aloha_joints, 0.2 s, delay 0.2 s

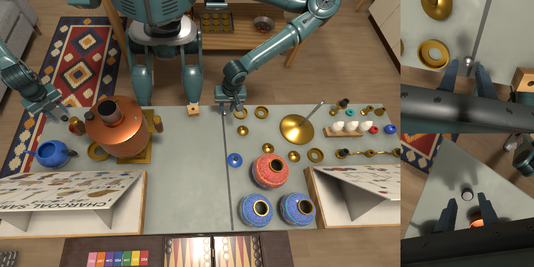R joints 98 83 -125 117 -101 65 -9, 334 -389 51, 0 1 -100, -71 71 1, 38. L joints 90 67 -121 128 -111 66 66, 317 267 45, 1 1 -100, 0 -100 -1, 31. Torso joints 357. Base. Camera 777 129 770, -43 4 -90, 3 100 2
[1.569, 1.164, -2.115, 2.242, -1.944, 1.155, 1.158, 0.29, 1.704, 1.455, -2.179, 2.039, -1.771, 1.138, -0.163, 0.34, 0.357, 0.000, 0.000, 0.000]

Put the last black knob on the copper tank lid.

[1.569, 1.163, -2.115, 2.242, -1.943, 1.155, 1.158, 0.29, 1.672, 1.432, -2.190, 2.019, -1.786, 1.096, -0.152, 0.34, 0.357, 0.000, 0.000, 0.000]
